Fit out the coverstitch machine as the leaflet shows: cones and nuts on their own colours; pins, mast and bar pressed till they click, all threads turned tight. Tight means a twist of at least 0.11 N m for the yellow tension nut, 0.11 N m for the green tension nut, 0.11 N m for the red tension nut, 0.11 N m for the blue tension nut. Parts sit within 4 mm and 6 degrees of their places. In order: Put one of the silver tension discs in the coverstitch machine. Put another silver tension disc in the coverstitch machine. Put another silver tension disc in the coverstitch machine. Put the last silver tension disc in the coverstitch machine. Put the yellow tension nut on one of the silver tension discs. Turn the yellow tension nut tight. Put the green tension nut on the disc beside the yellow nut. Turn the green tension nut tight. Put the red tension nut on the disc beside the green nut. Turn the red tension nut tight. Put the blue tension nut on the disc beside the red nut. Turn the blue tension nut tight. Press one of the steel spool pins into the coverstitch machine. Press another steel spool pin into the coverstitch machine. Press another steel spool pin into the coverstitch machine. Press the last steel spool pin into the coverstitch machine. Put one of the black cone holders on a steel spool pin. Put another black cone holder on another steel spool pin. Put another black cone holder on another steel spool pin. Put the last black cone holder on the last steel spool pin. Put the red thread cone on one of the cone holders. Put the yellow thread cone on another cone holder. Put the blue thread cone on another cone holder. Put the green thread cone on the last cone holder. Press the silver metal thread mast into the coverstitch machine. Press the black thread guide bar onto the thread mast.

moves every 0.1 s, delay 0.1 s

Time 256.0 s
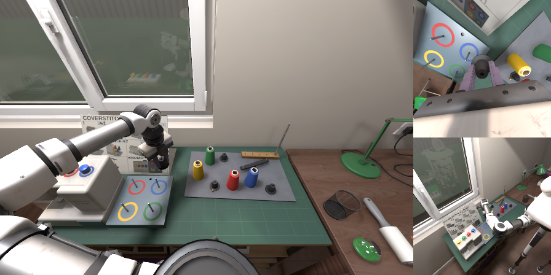C542 R451620347501600500563500578030e417550265 E500542

R451510487500492501500
R454511488500492500500
R459511489500494500500
R468511492500496501500
R479509494500497501500
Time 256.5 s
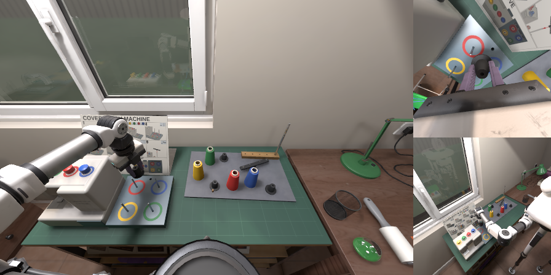C542 R427625340501600500550500586030e414554252 E500542

R490505497
R496502499
hold
hold
R500505500
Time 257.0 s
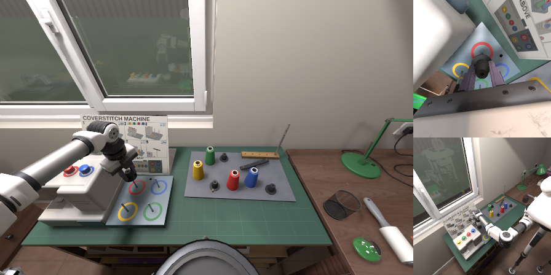C542 R421628338500600500548500588030e414556250 E500542

R500510500
R500511500
R500509500
R500505500
hold
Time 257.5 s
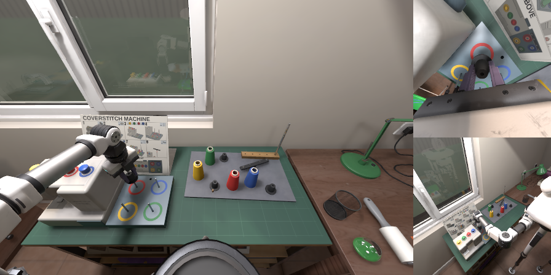C542 R421632338500600500548500588030e413558250 E500542

hold
R500513500
R500527500
R500533500
R500531500
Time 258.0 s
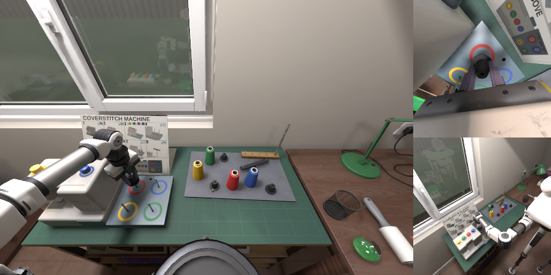C542 R421638338500600500548500588030e413561251 E500542

R501522500
R501513501
R500506500
R500503500500500500514
hold
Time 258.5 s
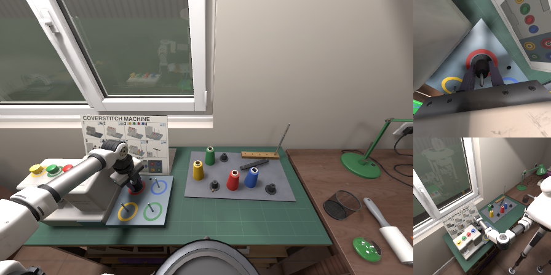C542 R421648338500600500548500588030e412566252 E500542

hold
hold
hold
hold
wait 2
R500488500
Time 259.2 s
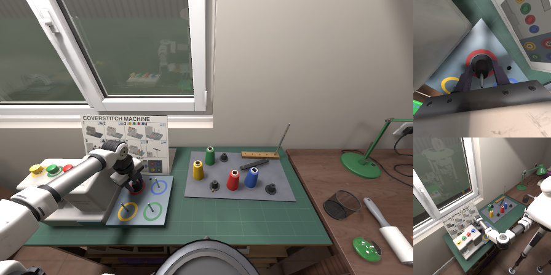C542 R421648338500600500548500588044e412566252 E500542

R500475500
R500461500
R502453500
R509450499500501500500
R517451500500501499505
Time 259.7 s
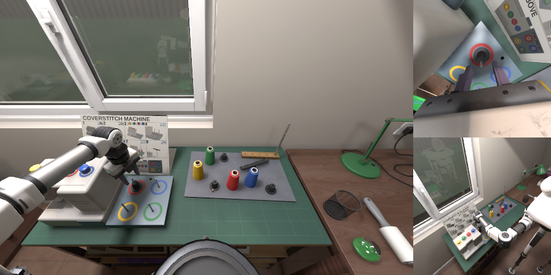C542 R422631338500600500548500588044e413558251 E500542

R528457500500502499500
R538465500500502500500
R546474500500502500500
R550481501500503500500
R553487501499504500500e500503519
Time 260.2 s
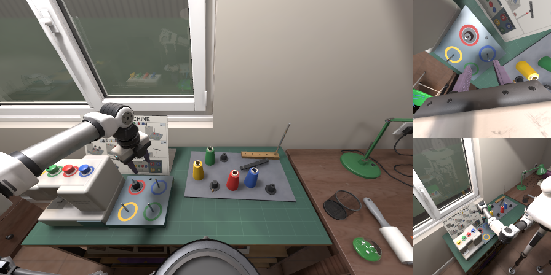C542 R440612339500600500551500586049e416546252 E500542

R554491501499504500500e500507524
R554496500500504499500
R554497500500504499500
R554499500500504500500
R554501501500505500500
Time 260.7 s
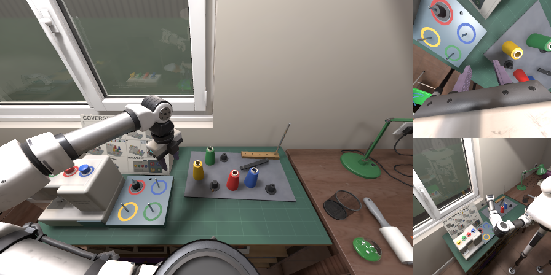C542 R469608340500600500557500582049e418545264 E500542

R554503501500505499500e509510540
R555503501500505499500e511514544
R555505500500505500500
R554506500500505500500
R554506500500505500500
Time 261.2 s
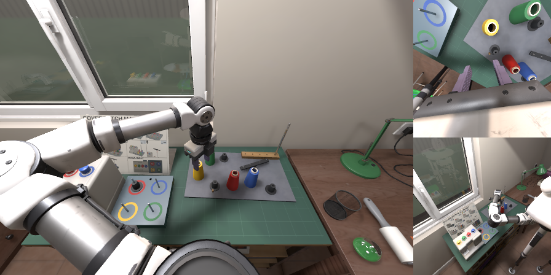C542 R498610340499600500565500576049e424547286 E500542

R554507501500505499500
R553509501500505499500
R553509500500505499500
R554510500500505500500
R553512500500505500500
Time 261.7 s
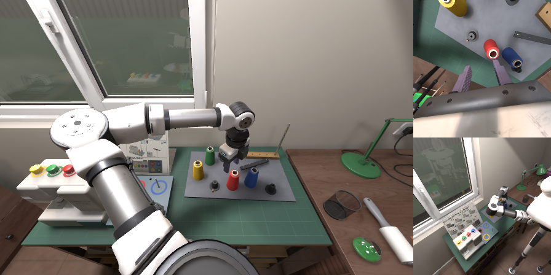C542 R527614341500600500571500570049e441546308 E500542

R553513501500504500500
R552515501500504499500
R552517500501504499500
R550520500501504499500
R548524500500503500500
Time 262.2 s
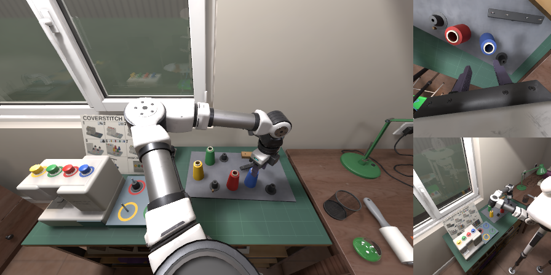C542 R554622342500600500577500564049e465549326 E500542

R545528500500503500500
R537533500
R528536500500502499500
R516531501
R507524501
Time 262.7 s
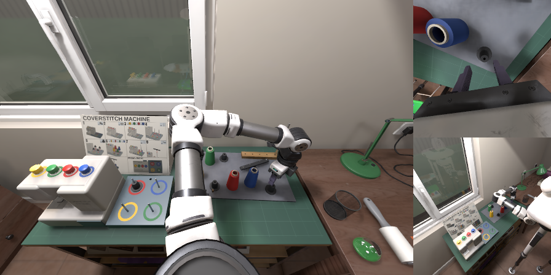C542 R574639342500600499579501561049e486558336 E500542

R502513500
hold
hold
hold
R499509501
R499518501
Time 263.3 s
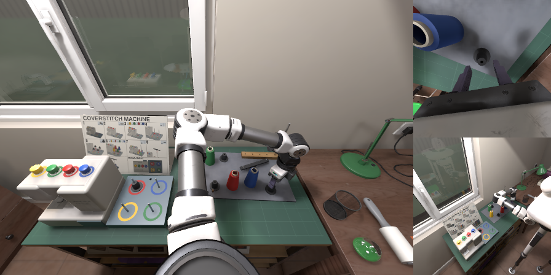C542 R575643343500600500579500561049e489562337 E500542

R499525500
R500526500
R500521500
R500512500
R500505500
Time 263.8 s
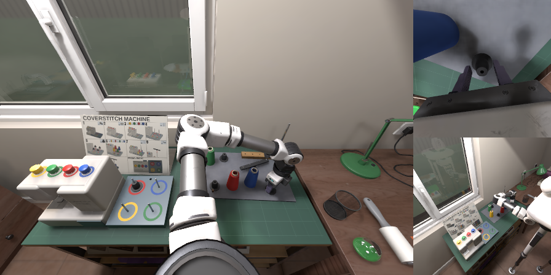C542 R575655343500600499579500561049e490568338 E500542

hold
hold
R500500500500500500493
hold
hold
hold
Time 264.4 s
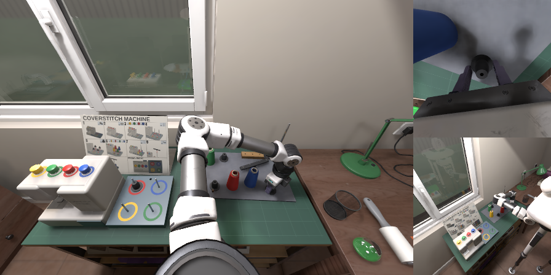C542 R575656343500600500579500561042e490569338 E500542

R500500500500500500493
hold
R500500500500500500493
hold
R500500500500500500493
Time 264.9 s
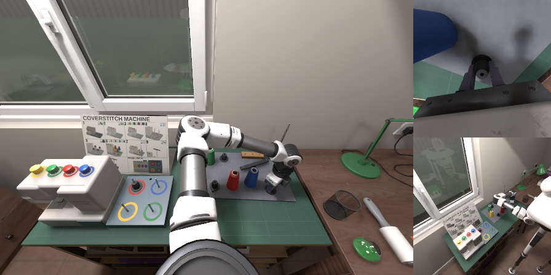C542 R575656343500600500579500561030e490569338 E500542

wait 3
R499488500
R499474500
R496461499
R492453498500499500500
R484450497
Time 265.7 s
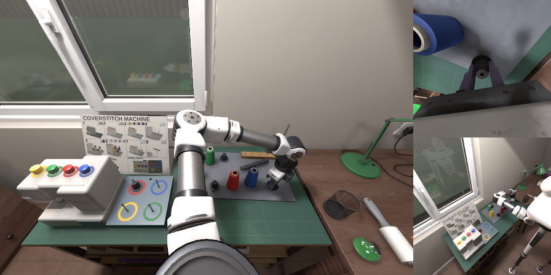C542 R574644342500600500579500561030e488563337 E500542

R476452496500498501500
R468457495500497501500
R462462494500497500500
R456468492499497500500
R452474492499496500500
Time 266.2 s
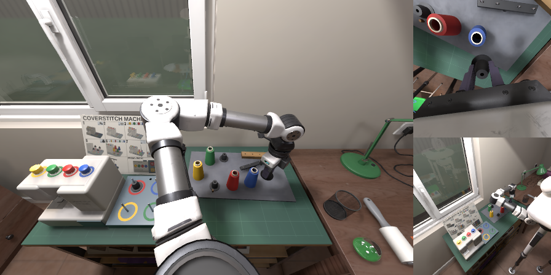C542 R558621339501600501577499564030e472549330 E500542

R450480491500496500500
R448484491500496501500e452502471
R446488491499495501500e451514470
R446492491499495500500e452514465
R445495491500495500500
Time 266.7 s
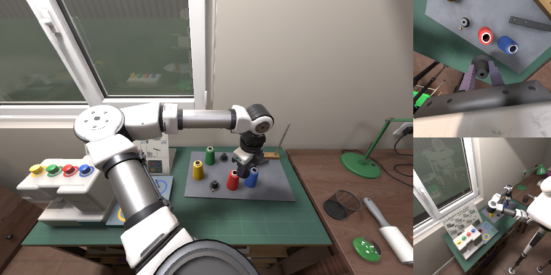C542 R531611334500600500571500570030e447547314 E500542

R445497490500495501500
R445499490500495501500
R446501491499495500500
R446502491499495500500
R446504490500495501500e475502443
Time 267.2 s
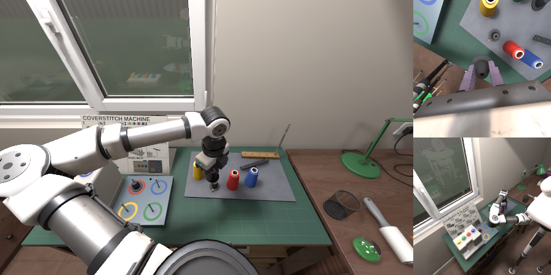C542 R502610328501600500565500576030e424552289 E500542

R446505490500495501500e479501441
R446506491500495500500e484506443
R446508491500495500500e487513446
R446509491500495500500
R446509491500495501500
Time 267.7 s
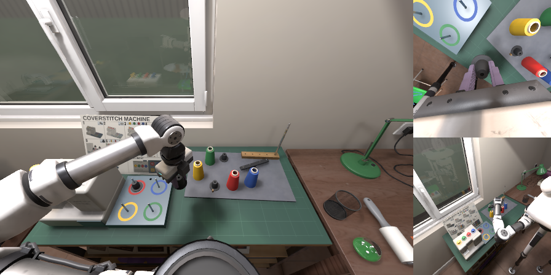C542 R474614323501600500557499582030e414556258 E500542

R447510490500496501500
R447511490500496501500
R447512491500497500500
R447513491500497500500
R448514491500497501500
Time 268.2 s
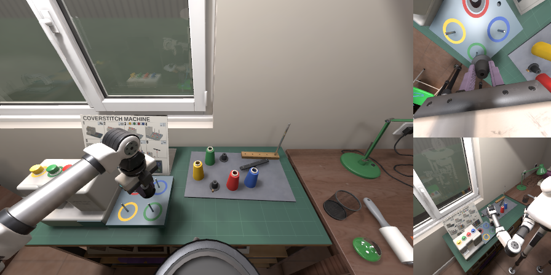C542 R445620317501600500552499586030e413564235 E500542

R451515492500497501500
R456515493
R466513494
R477510496500499501500
R488506498
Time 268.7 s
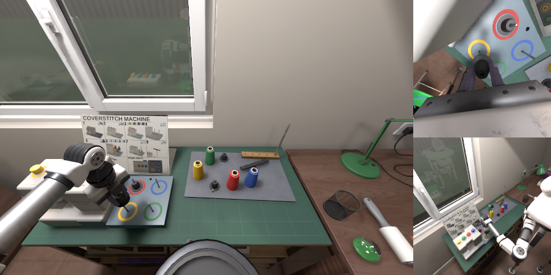C542 R423627312500600500549500587030e415569223 E500542

hold
R500499500500500500500
hold
R500501500
R501505500
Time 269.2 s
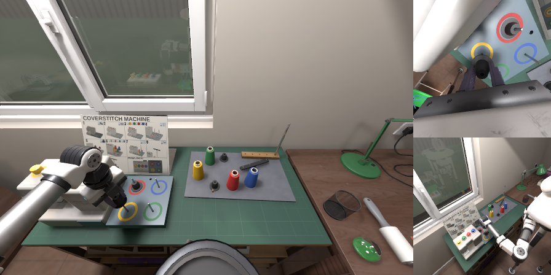C542 R421628312500600500548500588030e415569222 E500542

R501510500
R501510500
R501508500
R500505500
R500502500
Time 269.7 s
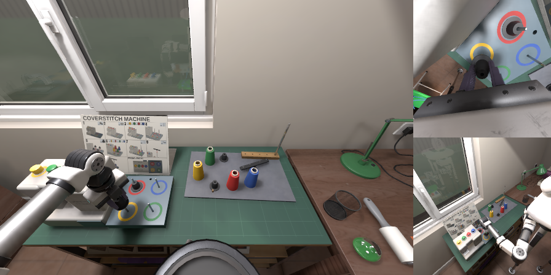C542 R422632312500600500548500588030e415571223 E500542

hold
hold
R500513500
R500526500
R500533500
R500531500
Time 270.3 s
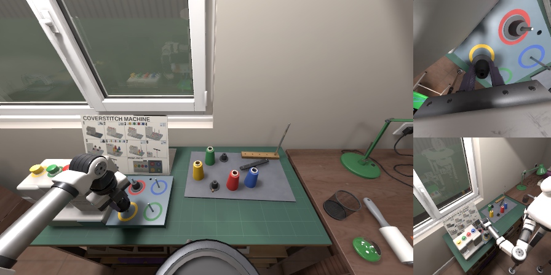C542 R422638312500600500548500588030e415574223 E500542

R500523500
R500513500
R500506500
R500503500500500500514
hold
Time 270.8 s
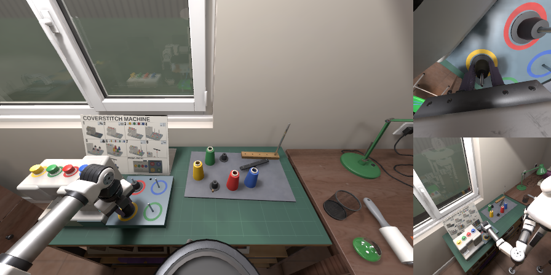C542 R421648312500600500548500588030e415579223 E500542

hold
hold
hold
hold
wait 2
R500488500
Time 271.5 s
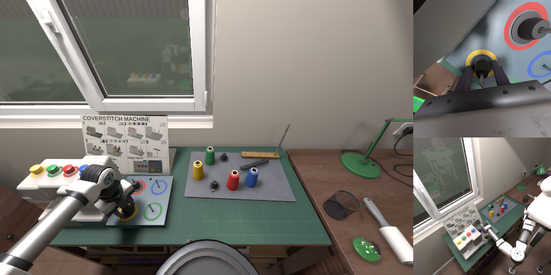C542 R421648312500600500548500588044e415579223 E500542

R500474500
R500460500500501500500
R502452501500502500500e501480500
R506448504500504500500e500477505
R512449509500506500505e499475512
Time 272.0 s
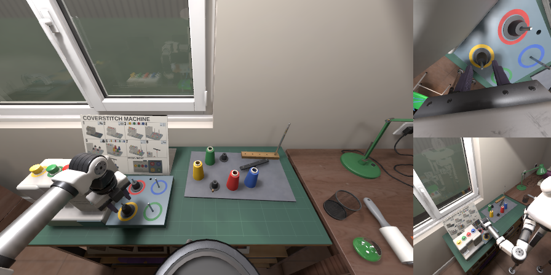C542 R422632312500600500549500587044e415570223 E500542

R520452515500508500500e497476519
R527459519499510499500e497479528
R533465524499512500500e497479534
R537471527500513500500
R541477530500514499500
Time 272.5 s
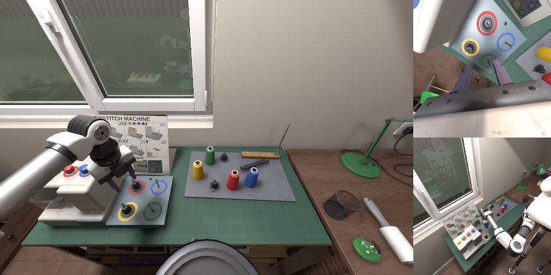C542 R433609321500600500562500578049e414559234 E500542

R542482531500515499500
R543486532500516500500
R544489531500517500500
R544491532501517500500
R545494532501518500500
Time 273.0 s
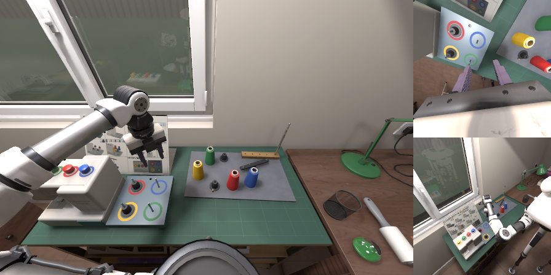C542 R455599338500600499582501557049e415553259 E500542

R545496533500518500500
R545498533500518500500
R544500532500519499500
R544502532501519499500
R545505533501519500500
